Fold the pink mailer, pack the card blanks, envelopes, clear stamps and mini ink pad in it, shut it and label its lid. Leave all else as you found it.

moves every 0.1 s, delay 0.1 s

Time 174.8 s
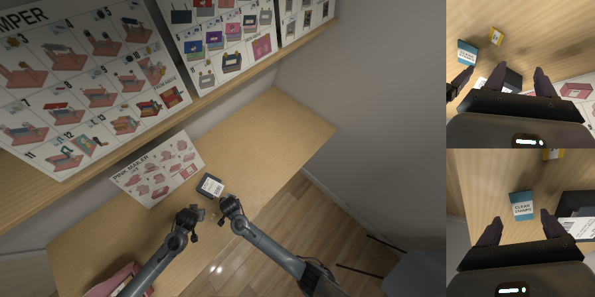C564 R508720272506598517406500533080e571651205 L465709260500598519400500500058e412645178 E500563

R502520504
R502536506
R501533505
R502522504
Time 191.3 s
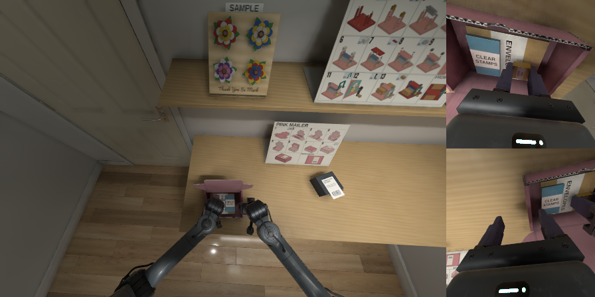C564 R531709267500598519400500499073e582647183 L490727273500598519400501499033e431652198 E500563

hold
hold
hold
L500500500500500500518
hold
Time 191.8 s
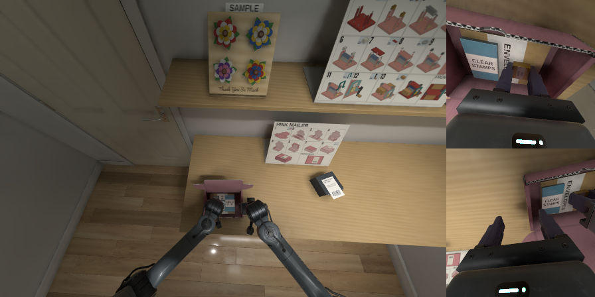C564 R531709267500598519400500499073e582647183 L490729273501598519400501500033e432652197 E500563

hold
hold
hold
hold
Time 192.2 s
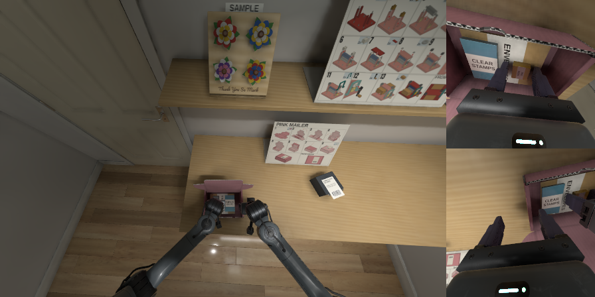C564 R531709267500598519400500499073e582647183 L490729273501598519400501500051e432652197 E500563

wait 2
R502500506504488505477 L500503500
R505499511509477510500 L500506500
R508500507510475510500e433494460 L499507499
R510500507510477509500e434495485 L499506499
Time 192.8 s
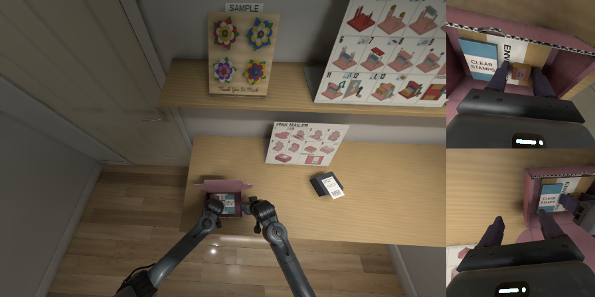C564 R532709270486596525403491477073e569647173 L490730273501598519400501500051e433652197 E500563

R510500507509478508500e439499506 L499507499
R506501504508480508500e466504521 L499508499
R506500504508480508500e501509527
R507499505508478509500e530512529
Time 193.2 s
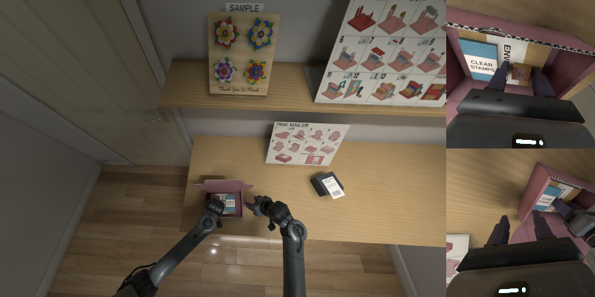C564 R536709273465589530417486446050e547646173 L490731273500598519400500499051e433652198 E500563

R508498506509475510500e557512530
R510498507510472511500e574506530
R511498506510471512500e576498532
R511498505511471512500e571491535
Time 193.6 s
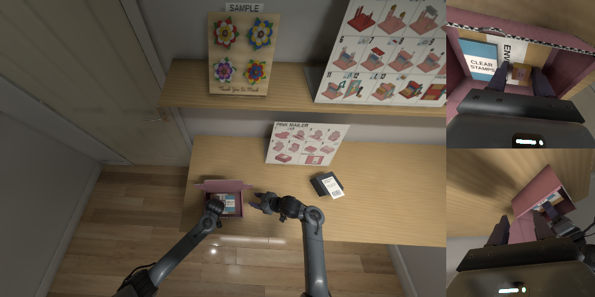C564 R539708276441577525447486417050e568650185 L490731273500598519400500500051e433652198 E500563

R511498504511471511500e563486540
R512498505510472511500e554481547
R512499508510474511500e545478553
R510501519508481508500e531477558
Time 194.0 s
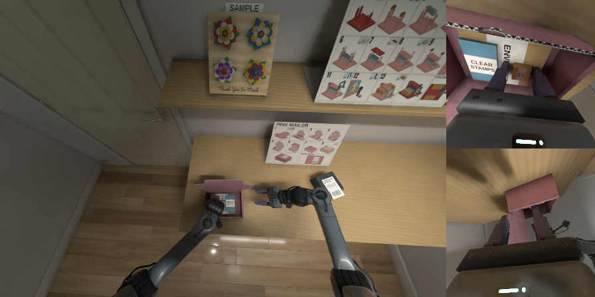C564 R543707279422562506488495401050e594645202 L490731273500598519400500500051e433652198 E500563

R504505537503491503500e514479561
R497507548e501480561
R492507547e492480558
R487506534e489484541
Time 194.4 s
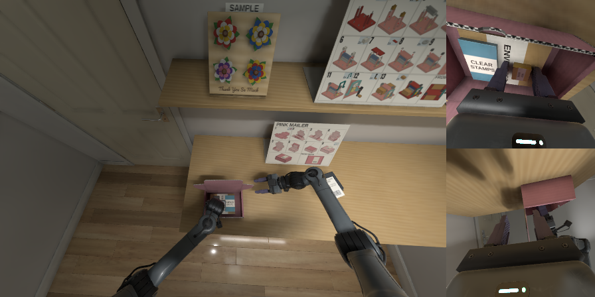C564 R543709295418557499501500400050e602635229 L490730273500598519400500500051e433652198 E500563

R477503515e493494515
R477502496e500504494
R488500486e506507483
R498497484e509505479
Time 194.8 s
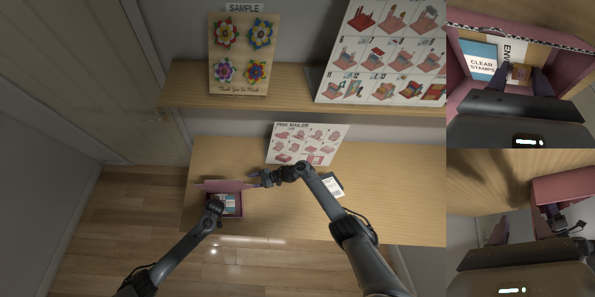C564 R534710300418558499501500400050e599632239 L490730273500598519400500500051e433652198 E500563

R499496484
R496494483
R494492482
R490490483
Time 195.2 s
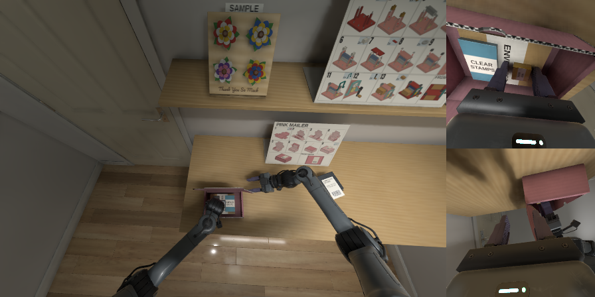C564 R533708293419558499501500400049e602634230 L490731273500598519400500500051e433652198 E500563

R486488485
R483486486
R481485488
R480486492
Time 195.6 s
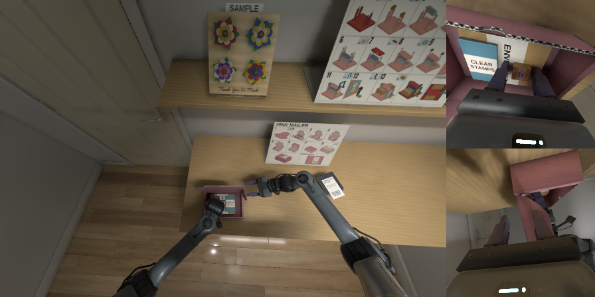C564 R528703287419558499501500400050e605636223 L490731273500598519400500500051e433652198 E500563

R481487497
R483489504
R486492509
R491495510
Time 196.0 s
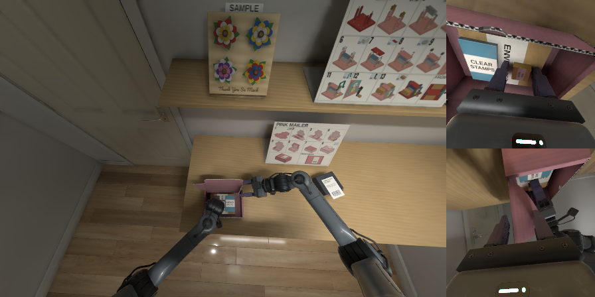C564 R520698287419558499501500400050e603637222 L490731273500598519400500500051e433652198 E500563

R497497506
R500499502
hold
hold
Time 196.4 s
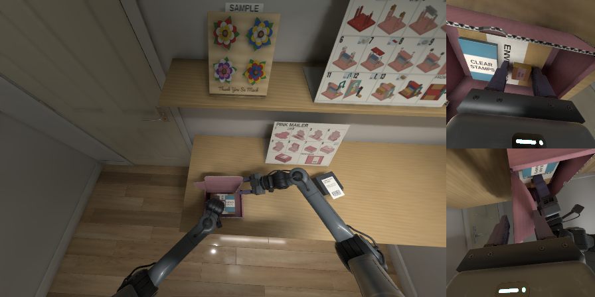C564 R519697289418558499501500400050e602637225 L490730273500598519400500500051e433652198 E500563

R501500500500501500460
R501501500500501500460
R500501500500500500460
hold
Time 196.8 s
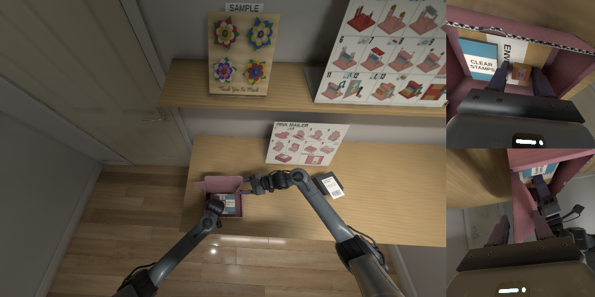C564 R519697289418558499501500400050e602637224 L490730273500598519400500500051e433652198 E500563

R499500500500500500460
R500500500500500500490
R500500500500500500484
hold
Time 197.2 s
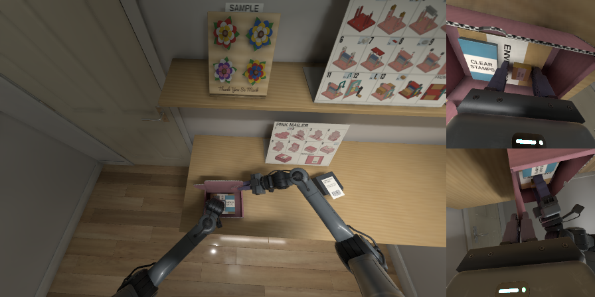C564 R519697290418558499501500400009e602637225 L490730273500598519400500500051e433652198 E500563

hold
hold
hold
hold
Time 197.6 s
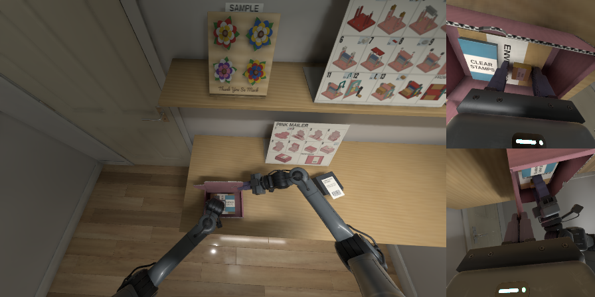C564 R519697289418558498502499400007e602637225 L490730273500598519400500500051e433652198 E500563

hold
hold
L499507499e497500501
Le488499507
Le483498512
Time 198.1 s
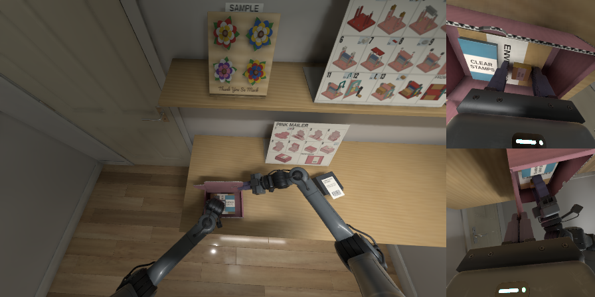C564 R519697289418558498502499400007e602637225 L490730273500598519400500500051e432652199 E500563

Le482498515
Le483497517
Le484496519
Le485495520
